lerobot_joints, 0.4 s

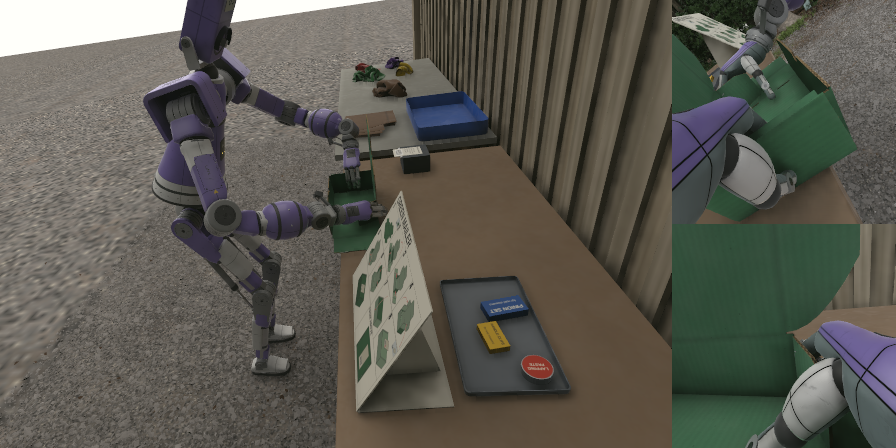R joints 32 36 -38 88 49 -7 33, 523 -113 804, 29 68 -67, 95 -11 30, 96, tips 28 -13 123, 21 101 126, 4 106 125, -13 107 122. L joints 59 38 -54 79 95 -61 -72, 467 111 809, 1 -14 -99, -2 99 -14, 3, tips 17 -44 120, 22 -62 124, 4 -63 124, -12 -75 121. Torso joints 471. Base. Camera 541 -1317 1532, -9 84 -53, 99 3 -13
{"right_j1.pos": 31.8, "right_j2.pos": 36.0, "right_j3.pos": -37.7, "right_j4.pos": 87.5, "right_j5.pos": 48.7, "right_j6.pos": -7.2, "right_j7.pos": 33.1, "right_grip.pos": 100, "right_thumb_x.pos": 27.5, "right_thumb_y.pos": -12.8, "right_thumb_z.pos": 122.8, "right_index_x.pos": 20.6, "right_index_y.pos": 101.4, "right_index_z.pos": 125.5, "right_middle_x.pos": 3.7, "right_middle_y.pos": 106.2, "right_middle_z.pos": 125.3, "right_ring_x.pos": -12.5, "right_ring_y.pos": 106.8, "right_ring_z.pos": 121.6, "left_j1.pos": 59.4, "left_j2.pos": 38.2, "left_j3.pos": -54.1, "left_j4.pos": 79.2, "left_j5.pos": 95.4, "left_j6.pos": -61.4, "left_j7.pos": -72.3, "left_grip.pos": 3, "left_thumb_x.pos": 17.0, "left_thumb_y.pos": -44.4, "left_thumb_z.pos": 120.4, "left_index_x.pos": 21.9, "left_index_y.pos": -61.9, "left_index_z.pos": 124.5, "left_middle_x.pos": 3.9, "left_middle_y.pos": -62.9, "left_middle_z.pos": 123.8, "left_ring_x.pos": -12.0, "left_ring_y.pos": -75.5, "left_ring_z.pos": 120.8, "t1.pos": 470.9, "forward.pos": 0.0, "left.pos": 0.0, "turn_left.pos": 0.0}

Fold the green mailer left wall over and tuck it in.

{"right_j1.pos": 31.3, "right_j2.pos": 34.5, "right_j3.pos": -38.3, "right_j4.pos": 85.4, "right_j5.pos": 46.8, "right_j6.pos": -4.1, "right_j7.pos": 31.1, "right_grip.pos": 90, "right_thumb_x.pos": 5.1, "right_thumb_y.pos": -3.1, "right_thumb_z.pos": 123.8, "right_index_x.pos": 22.6, "right_index_y.pos": 93.5, "right_index_z.pos": 127.5, "right_middle_x.pos": 4.5, "right_middle_y.pos": 105.8, "right_middle_z.pos": 125.1, "right_ring_x.pos": -12.6, "right_ring_y.pos": 106.7, "right_ring_z.pos": 121.6, "left_j1.pos": 59.0, "left_j2.pos": 37.1, "left_j3.pos": -54.3, "left_j4.pos": 76.9, "left_j5.pos": 95.3, "left_j6.pos": -61.1, "left_j7.pos": -73.9, "left_grip.pos": 0, "left_thumb_x.pos": 19.3, "left_thumb_y.pos": -68.0, "left_thumb_z.pos": 107.8, "left_index_x.pos": 20.4, "left_index_y.pos": -44.1, "left_index_z.pos": 117.5, "left_middle_x.pos": 4.2, "left_middle_y.pos": -56.1, "left_middle_z.pos": 121.6, "left_ring_x.pos": -12.0, "left_ring_y.pos": -70.0, "left_ring_z.pos": 120.9, "t1.pos": 469.4, "forward.pos": -0.1, "left.pos": 0.0, "turn_left.pos": 0.0}
